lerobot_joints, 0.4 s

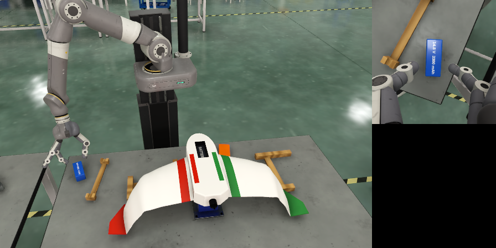R joints 77 51 0 112 46 32 -58, 267 -443 89, 36 8 -93, 21 -98 0, 60, tips 0 -43 176, 30 125 157, 0 40 178, -30 123 159. Torso joints 894. Base. Camera 1331 -142 981, -79 17 -59, 23 97 -2
{"j1.pos": 77.1, "j2.pos": 51.3, "j3.pos": 0.0, "j4.pos": 111.9, "j5.pos": 46.1, "j6.pos": 31.6, "j7.pos": -58.5, "grip.pos": 39, "thumb_x.pos": 0.0, "thumb_y.pos": -43.1, "thumb_z.pos": 175.7, "index_x.pos": 30.3, "index_y.pos": 124.9, "index_z.pos": 156.8, "middle_x.pos": 0.0, "middle_y.pos": 40.3, "middle_z.pos": 177.7, "ring_x.pos": -30.3, "ring_y.pos": 122.8, "ring_z.pos": 158.8, "t1.pos": 894.3, "forward.pos": 0.0, "left.pos": 0.0, "turn_left.pos": 0.0}

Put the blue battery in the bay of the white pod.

{"j1.pos": 77.5, "j2.pos": 56.7, "j3.pos": 2.6, "j4.pos": 109.4, "j5.pos": 49.8, "j6.pos": 27.5, "j7.pos": -59.8, "grip.pos": 40, "thumb_x.pos": 0.0, "thumb_y.pos": -42.6, "thumb_z.pos": 175.7, "index_x.pos": 30.3, "index_y.pos": 126.1, "index_z.pos": 156.2, "middle_x.pos": 0.0, "middle_y.pos": 40.6, "middle_z.pos": 177.8, "ring_x.pos": -30.3, "ring_y.pos": 125.2, "ring_z.pos": 156.4, "t1.pos": 894.3, "forward.pos": 0.0, "left.pos": 0.0, "turn_left.pos": 0.0}
